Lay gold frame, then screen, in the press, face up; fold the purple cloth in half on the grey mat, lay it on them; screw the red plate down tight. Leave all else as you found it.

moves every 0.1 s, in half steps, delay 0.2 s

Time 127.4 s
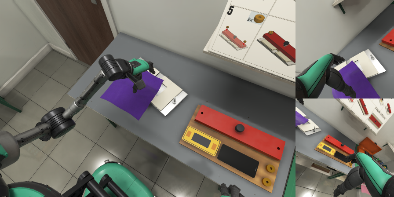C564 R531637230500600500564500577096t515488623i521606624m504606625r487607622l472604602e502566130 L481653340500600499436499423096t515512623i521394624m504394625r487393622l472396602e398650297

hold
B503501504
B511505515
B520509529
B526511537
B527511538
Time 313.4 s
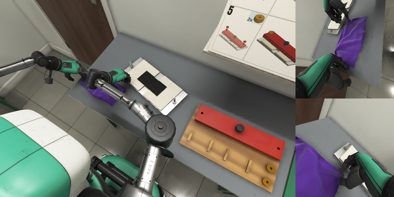C564 R446683358503600498553500585038t515521625i521573625m504574625r488574621l472576609e495636280 L383690374480598507405483472037t515479625i522428626m504427625r487426622l472424609e317610307

R493516497501486502500 L567492529499468484500
R494514499503488501500 L574498532500466481500
R494508499502492499500 L572498533503466482500i500499500
L566500530502468485500
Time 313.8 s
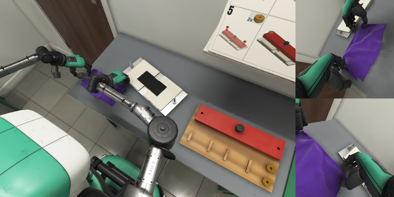C564 R444687357504600500543499590044t515518625i521576625m504577625r488576621l472579609e497637279 L395685378488599503411491455043t515483625i521425626m504424625r487423622l472422609e318617310

L548510520501478487500
L527520509502488492500
L509516504
hold
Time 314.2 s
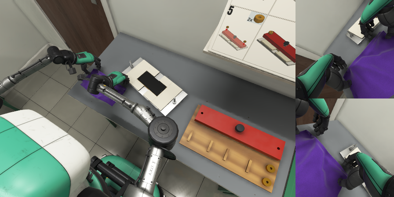C564 R443688357504600500541498591044t515518625i521576625m504577625r488576621l472579609e497638279 L407687384498600502421499439044t515483625i521424626m504424625r487423622l472422609e322637316

hold
L501500497
hold
hold
R500502500 L500502500
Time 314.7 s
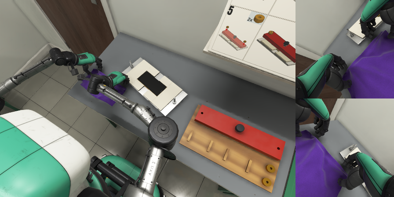C564 R443688357504600500541498591044t515518625i521576625m504577625r488576621l472579609e497638279 L408688384498600503422500438044t515483625i521424626m504424625r487423622l472422609e323639316

R501514502498500501500 L503512498
R501526502497500502500 L505522497499500503500
R500522500 L505520497
R500512500 L502510499
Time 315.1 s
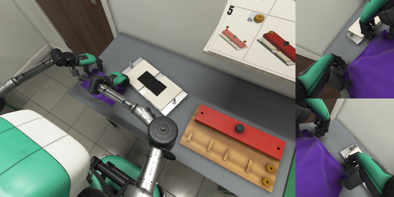C564 R444690357504600499541499591044t515518625i521576625m504577625r488576621l472579609e497639279 L408690384498600503422500438044t515483625i521424626m504424625r487423622l472422609e323639316

R500506500 L500504500
L500506500
R502506499 L500506500
Rt501499500 L500508500
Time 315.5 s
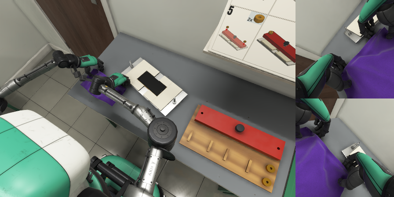C564 R443692357503600499541500591044t514518624i521576625m504577625r488576621l472579609e497640279 L409692383497600503422499438044t515483625i521424626m504424625r487423622l472422609e324641316

R500506500500500500500
R500506500
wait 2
R499506498t500505500i500494500m500494500r500495500l500494500 L497508499t500494500i500506500m500506500r500506500l501505500
R498506497498500501500t500511500i500489500m500489500r500489500l500488500 L495508496499500498500t500488500i500511500m500511500r500512500l501511500
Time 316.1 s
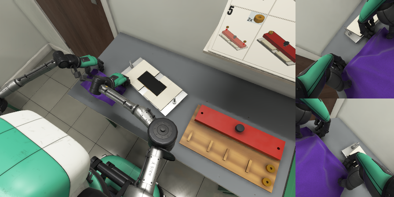C564 R444692357503600498541500591044t515518624i521576625m504577625r488576621l472579609e497640279 L409693383497600503422500438044t515483625i521424625m504424625r487423622l472422609e324642316

R497506495t500511500i500488500m500488500r500488500l500488500 L494506494t500487500i500513500m500512500r500512500l500511500
R496506493t501502500i500498500m500499500r500495500l501496500 L496506493t501496499i500503499m500501500r500506499l500505500
R493506493t501507498i499493498m500498499r500495500l501496500 L496506493t502489497i500504498m500502499r500506499l500506500
R493506493497498499500t501512497i499489498m500497499r500496500l500496500 L496506493t503483496i500507498m500504499r500505500l500505500
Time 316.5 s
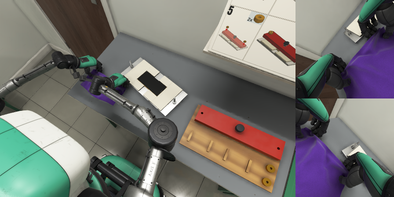C564 R443691357502600498541501591026t515527624i521570626m504565625r488565622l472567609e497640279 L408692382498600503422500438027t514477625i521434626m504435625r487435622l472432609e323640316

R492506491t501515496i500486497m500495498 L496504493t503482496i500509498
R494504490i500490498m500497499 L496504493m500504499
R494504490m500497500r500498500l500499500 L496504493i499504499r500501500l500502500
R496502493i500496499l500498500 L495502492i499504500m500502500r500502500
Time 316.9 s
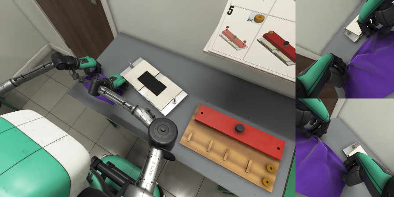C564 R442692355503600498541501591008t516539621i521562624m504563624r488561621l472563609e497641279 L407693381498600503422500438007t516460621i521439624m504438624r487440622l472438609e321637315

R496502493t500502500m500498500r500498500 L496504493500500500500m500502500
Ri500496499r500498500l500498500 L495504496i500504499m500502500r500502500l500502500
Ri500497500m500498500r500498500 Lt500500501i500503499r500502500
Rt500499501i500498500r500498500l500498500 Lt500503502i501502500l500502500
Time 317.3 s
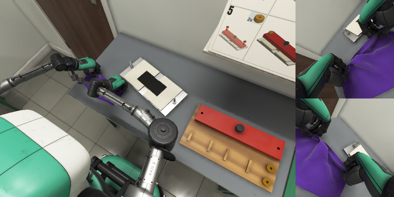C564 R441692354503600497540501591002t516542620i521559623m504560624r488559622l472561609e497641279 L407693380499600503422501438003t516458620i520440624m504440624r487442622l472439609e320634315

Rt500496502i500499501m500500501 Lt499505502i500501500
Rt500499501i500498500m500499500r500498500l500498500 L499504498t500501501i500502500m500501500r500501500l500501500
Rt500505499i500495499m500497499 Lt500494499i500505499m500503500l500501500
Rt500507498r500498500l501498500 Lt501492498i500506499r500501500
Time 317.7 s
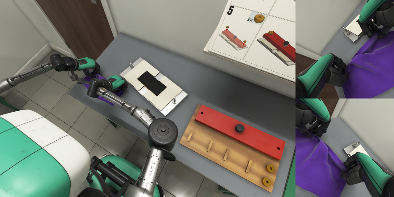C564 R441692354503600498540501591003t516541622i521558624m504559625r488557622l472559609e497641279 L406693380499600503422501438005t516461622i521440624m504441624r487443622l472442609e320633314

Ri500494498 Li500507498m500503499r500502500l500502500
Rm500498500r500498500l500498500 Lt500493497i500507498m500504499r500503500l500502500
hold
Rt500505498 Li500507498
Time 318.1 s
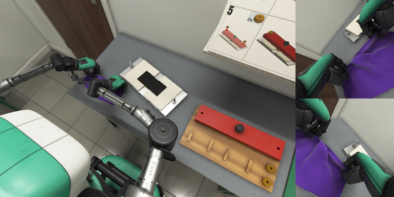C564 R441692354503600498541501591000t516543621i521557624m504557624r488555622l473557609e497641279 L406693380499600503422501438001t516458622i521441625m504443625r487445622l472443609e320633314

R497500499t501508497i499492498m500498499 L498502497t501490496i500509497m501504498l501501500
R496484500t501509496i499491497m500497499 L500486496t501489496i500510497
R495468503t501510496r500499500l500499500 L502468496t501488495m501505498
R495460503t501511496i500491497 L505456497t501487495m500505498
R497464502 L504460495i499509497r500501500l500501500
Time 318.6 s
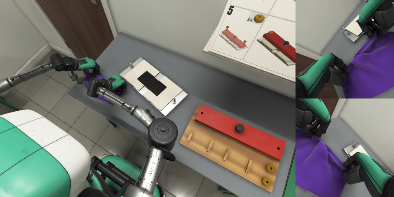C564 R441691354503600497540502591000t516543621i520557625m504555624r488554622l472556609e497640279 L406692380498600503422500438001t516459622i521443625m504443625r487447622l473445609e320633314

R498478501i500490497m500497499r500499500 L503476498
Rt501511496l500499500 L502492499i499510497
Rt501512495r500499500 Lm500506498
Ri499490496m500496499r500499500l501498500
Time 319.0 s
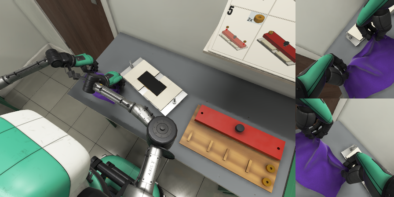C564 R440684354503600497540502591000t516544622i521557625m504555624r488553622l472555609e496638279 L407684379498600503422501438001t516459622i521443625m504443625r487448622l473446609e320631314

R500498500r500499500 Lt501486494r500501500l500501500
Lt501485494i499510496
Ri499489496r500499500
hold
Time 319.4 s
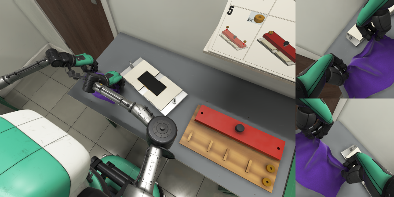C564 R440684355503600497540502591000t516543622i521556625m504554624r488551622l473553609e496638279 L407684379498600503422500438000t516459623i521443625m504444625r487448622l473446609e320631314

R503488498500502500500 L502488499
R508466495500504500500t501513495e507474500 L506464499500502500500
R513442490500506500500e514448500 L512438500500504500500
R516424488500506500500e516428499 L516422499500506500500
R529422482500506500500e525430491 L527422495500508500500
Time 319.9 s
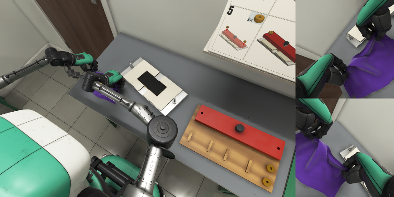C564 R441681354502600497542502591000t516543622i521556625m503553624r488550622l473552609e497635280 L408681379498600503421500438000t516459623i520443625m504444625r487449622l473447609e320631315

R545430474500508500500m501496498l500499500e538450481 L545430489500508500500
R563450465500508500500e553474472 L564452479500508500500
R578474459498508501500e567490463 L582474470500506500500
R587488455497508499500 L592488466500506500500
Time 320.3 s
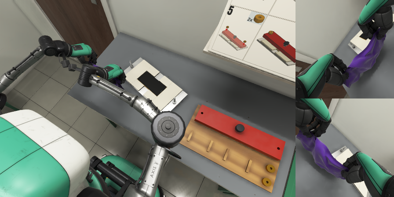C564 R447665350502600498546501589000t516544622i521556625m504554624r488550622l473552609e503622277 L414665378499600503418501443000t516459623i520443625m504444625r487449622l473447609e326640320

R590494456497506499500 L594494465500506500500
R588494457500506500500 L591492464500506500500
R586494453500506500500e566498435 L592492462500506500500
R586496456499506498500 L589494466500506500500
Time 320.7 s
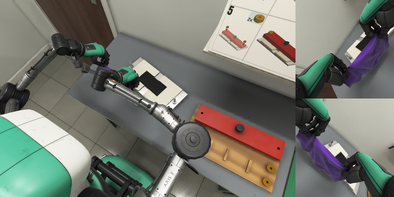C564 R464661341502600497551501586000t516544622i521556625m504554624r488550622l473551609e518621268 L433661372499600503415501447000t516459623i520443625m504444625r487449622l473447609e342650329

R581500464497506499500 L584502471502506499500
R569516478497504499500 L571518486
R554534499 L554534504499502498500
R544546517 L542546518
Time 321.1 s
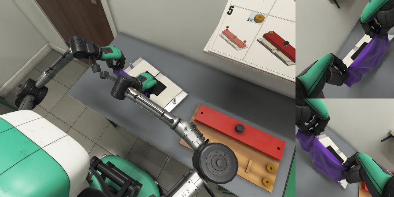C564 R483661332502600497555501584000t516544622i521556625m504554624r488550622l473551609e531622255 L452661364498600503413500451000t516459623i520443625m504444625r487449622l473447609e359653335

R540550527 L537550529
R540550534 L538550535
R539550537 L538550538
R539548537 L537550541
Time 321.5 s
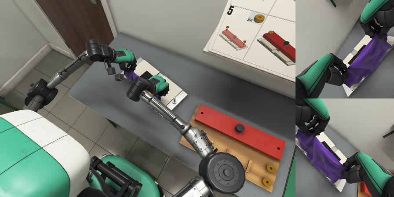C564 R493669335502600497555502583000t516544622i521556625m504554624r488550622l473551609e534627250 L463669367499600502412500452000t516459623i520443625m504444625r487449622l473447609e367657335

R539546537 L534548540
R536542534 L532542536
R532532532 L530534533
R529524527 L526524531
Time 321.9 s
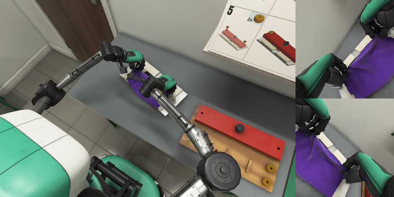C564 R501678342502600496555502583000t516544622i521556625m504554624r488550622l473551609e533632251 L470678374498600502412500452000t516459623i520443625m504444625r487449622l473447609e375659335

R526516524 L522518528
R519510519 L515512521
L506506510
R501500502
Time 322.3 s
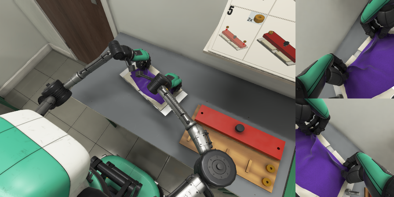C564 R508685349502600496555502583000t516544622i521556625m504554624r488550622l473551609e532634253 L478685381499600502412500452000t516459623i520443625m504444625r487449622l473447609e382659334

hold
R500500500 L498500501
R500502500 L498502501
R500504500 L498506501
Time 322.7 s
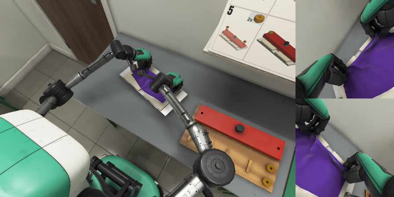C564 R509686350502600497555502583000t516544622i521556625m504554624r488550622l473551609e531635253 L479686382499600503412500452000t516459623i520443625m504444625r487449622l473447609e384659334

R500506500 L498506501
L498504501
hold
hold
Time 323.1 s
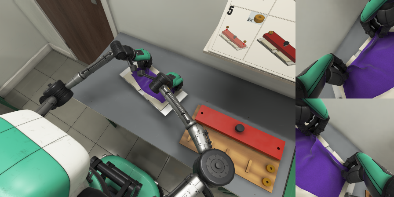C564 R509686350502600497555501583000t516544622i521556625m504554624r488550622l473551609e531635253 L479687382499600503412501452000t516459623i520443625m504444625r487449622l473447609e383659334

hold
Rt501510496i499491497m500498499r499502500l499502500 L498502501t501488496i500508497m501503498r500498500l499498500
R500502500t500497500i499502500m500507501r499510501l499508501 Lt500501499i501498499m500495499r500491501l498490501
Rt499481502i500514500m500517501r500521501l499520501 Lt499516501i501487500m500485500r500479501l498482501
Rt499476502i500515500m500518500r501516500l501517500 L501502502t499522502i500484500m500485500r501483500l500482500
Rt500479501i500519500m500513500r501509499l501511500 Lt499522502i500483501m500488501r501491499l501490499
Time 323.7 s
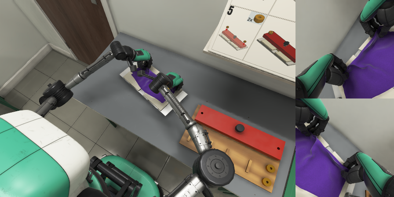C564 R509686350502600497555501583001t516542622i521557625m504558625r487557622l472557610e531635253 L478687382499600503412501452003t516459622i521441625m504441624r487443622l471440610e383660334

Rt500485500i500514500r500507499l501508499 Lt499517501r500494499l502493499
Rt499491500i500510500 Lt499513500i500498500
Rt499494500 Li500502500
R500500500 L500502500t499505500
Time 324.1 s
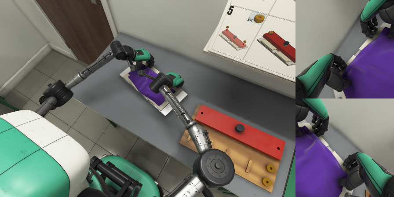C564 R509686350502600497555501583043t516518624i521577625m504574625r488573622l473574610e531635253 L479687382499600503412501452043t515483624i521423625m504426625r488427622l472425610e383659334

R501500502t499499500i500501500 L503502501t499502500
R502500503t499501501i500499501 L504502502t499499501
R503500505t499502501i500498501 L505502504t499498501
R505502504t499503500i500498500 L505502504t499496500
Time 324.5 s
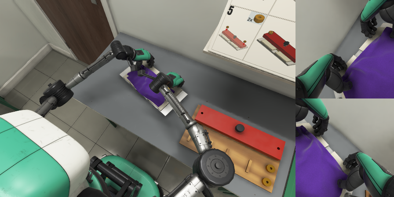C564 R510686350502600497555501583048t515514624i521579625m504574625r487575621l473576609e531635253 L479687382499600503413500452047t515488624i521426625m504426625r488425622l473423609e384659334

R505502504t499503500i500498500 L505504504t499495500
R505502504t499503500i500498500 L505504504t499494500
R505502504t499503500 L507502503t499495500
R506502506t499503500 L507502503t500495500
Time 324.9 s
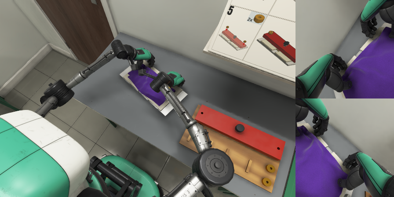C564 R510686351502600497555501583044t515516625i521576625m504574625r487575621l473576609e531635253 L479687383499600503413500451045t515486624i521426625m504426625r488425622l473423609e385659334

R506502506 L506502506
R505502504 L506502506t501497500
R505502504 L505502504
R505502504 L507502503
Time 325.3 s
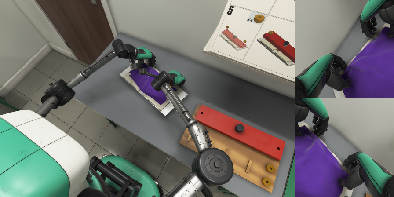C564 R511686352502600497555502583040t514519625i521574625m504574625r487575621l473576609e531635254 L480687384499600503413500452039t514480625i521426625m504426625r488425622l473423609e386658334

R505502504t500501499 L507502503
hold
R501502502 Lt501500500
Rt501500500
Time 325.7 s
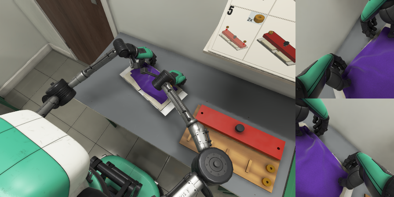C564 R512686353502600497555502583040t514520624i521575625m504574625r487575621l473576609e531635254 L481687385499600503412500452039t514479625i521426625m504426625r488425622l473423609e388658334

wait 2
R500484500 L500486500t501501500
R500468500t501500501 L500470500
R501462502 L500462500
R500468500 L500468500
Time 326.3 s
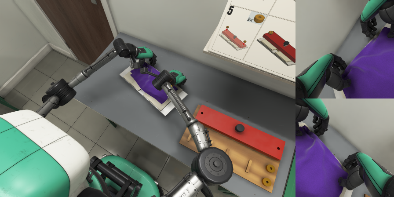C564 R512685353502600496555502583040t515520624i521575625m504574625r487575621l473576609e531635254 L481686385499600503412500452039t515480625i521426625m504426625r488425622l473423609e388658335

R500480500 L502480499
Rt500499500
hold
hold
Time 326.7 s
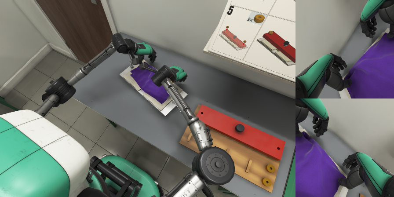C564 R512679353502600497555501583040t515520625i521575625m504574625r487575621l473576609e531632254 L482680385499600503412501452040t515481625i521426625m504426625r488425622l473423609e388655336

hold
Rt500497500i500504501m500502500r500499500
Rt500488501i501514502m500510501r500488495l501494499
Rt500477500i502524500m501521501r501473479l504476491
Rt500474498i502523498m502527500r503467455l507463470
Rt500481497i502515497m502521499r502481458l505472456
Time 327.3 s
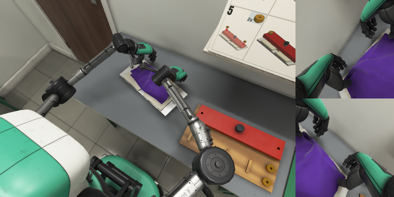C564 R512679353502600497555501583050t515515625i521581627m504578626r487571620l473575609e531632254 L482680385499600503412501452040t515481625i521426625m504426625r488425622l473423609e388655336

Ri501507498r501494474l502489466
Rl500500482
Rl500502495
Rr500500498l500501497
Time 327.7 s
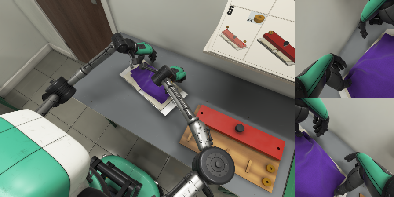C564 R512679353502600497555501583096t515489623i524605624m506605626r490540572l479538566e531632254 L482680385499600503412501452040t515481625i521426625m504426625r488425622l473423609e388655336

R504492495t500501501m500499500r500500498 L500490500t500499500i500501500m500501500r500501500l500501500
R515478486r500500498 L497468499
R528460473r500500498 L486452504500498500500
R541444460501500502500 L459452514500490500500
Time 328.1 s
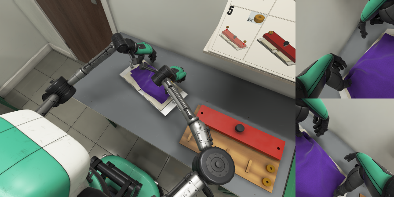C564 R513679353502600497555502583096t515488623i524605624m506606625r490539569l479539560e531632254 L482679385499600503412500452039t515480625i521426625m504426625r488425622l473423609e389655336

R554442450e533478444 L431462522500484500500
R565458438501498502500r500501499e537480430 L408474529500480500500
R571476432 L398482533497478499500
R577490431501498502500r500501499 L396484534497478499500
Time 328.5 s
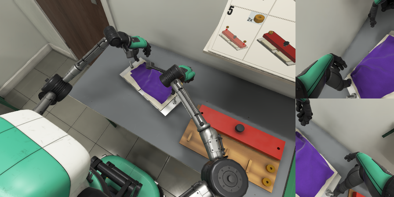C564 R521668345502600498555501583096t515489623i524605624m506605625r490539567l479539560e537629245 L474670388499600503416501446038t516480625i521427625m504427625r488426622l473424609e383652337

R579498430 L397482536498478501500
R578500428500498500500 L396484537498478501500
R576500429500498500500 L395484535499478498500e431486491
R576500429501498502500 L395484535499478498500e433482490
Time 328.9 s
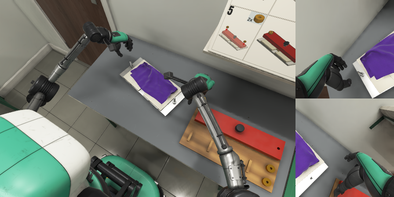C564 R537666330501600499554501584096t515489623i524605624m506605625r490540566l479539560e543628227 L452666395499600502426501433038t516480625i521427625m504427625r488426622l473424609e368653337

R578498428501498502500 L396482534498478501500
R578500428 L401484534498478501500
R576500429501498502500 L410484530498480501500
R572502434 L430488525500484500500
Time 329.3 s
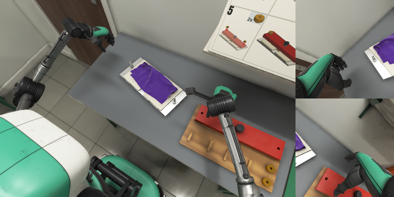C564 R554665315501600500552500585096t515489623i524605624m506605625r490540566l479539560e545629210 L429663403500600501438501422038t516480625i521427625m504427625r488426622l473424609e354650335

R566508440 L453492515500490500500
R555518449 L478498507
R543526459
R533528470
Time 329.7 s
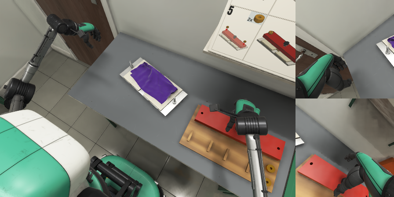C564 R569666301500600500552500586096t515489623i524605624m506605625r490540566l479539560e544628196 L414661408500600500447500415038t516480625i521427625m504427625r488426622l473424609e347647332

R522520479
R510510489 L500498500
hold
R500500500
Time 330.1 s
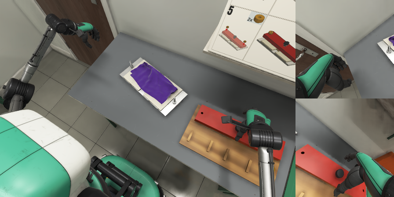C564 R577672294500600500552500586096t515489623i524605624m506605625r490540566l479539560e542629191 L413661408500600500448500415038t516480625i521427625m504427625r488426622l473424609e346647332

hold
hold
R498514501500498500500
R498530501
R498538501
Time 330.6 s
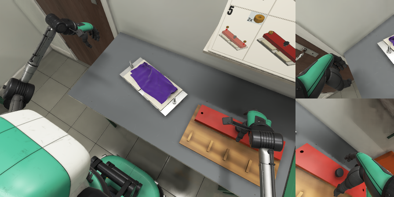C564 R577672294500600500552500586096t515489623i524605624m506605625r490540566l479539560e542629191 L413660408500600500448500415038t516480625i521427625m504427625r488426622l473424609e347647332

R499538503
R498536501e501498502
R499532498
R500528500
